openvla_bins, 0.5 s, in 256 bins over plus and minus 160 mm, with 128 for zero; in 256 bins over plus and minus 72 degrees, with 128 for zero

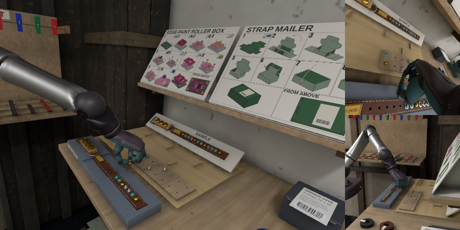R -136 164 646, -8 95 30, 94 -3 34, 2, tips 18 33 107, 19 57 108, 7 44 64, -10 42 57, -22 42 52. Base. Camera 402, 8 -95 -30

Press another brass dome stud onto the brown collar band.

105 139 106 128 128 128 0 128 128 129 128 128 129 128 129 127 127 129 127 128 128 128 128 128 128
